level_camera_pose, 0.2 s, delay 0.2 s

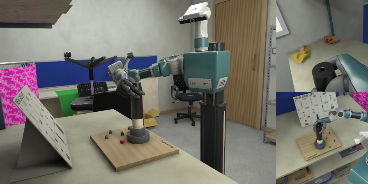R 0 165 872, 70 61 -37, -37 -13 -92, 22, tips 21 25 122, 26 59 123, 7 65 126, -10 44 55, -22 42 50. Camera 384, -1 17 98, 100 5 0
R500541468570561463463487408022t500500500i500500500m500500500r500500500l500500500

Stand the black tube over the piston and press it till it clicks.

R500546468570562463463488408007t498557465i495484494m497468478r500499501l501500500
